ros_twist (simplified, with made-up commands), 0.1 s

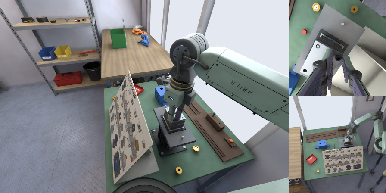R 524 -106 230, 0 -1 -100, -71 70 -1, 16. Base. Head 0 42. Camera 240 0 586, 74 0 -67, 0 -100 0

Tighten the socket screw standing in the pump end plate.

twist: {linear: {x: -0.017, y: 0.013, z: 0.001}, angular: {x: 0.01, y: -0.02, z: 2.13}}
gripper: {position: 0.016}
cmd_vel: {linear: {x: 0.000, y: 0.000}, angular: {z: 0.00}}
head: {pan: 0.00, tilt: 0.00}
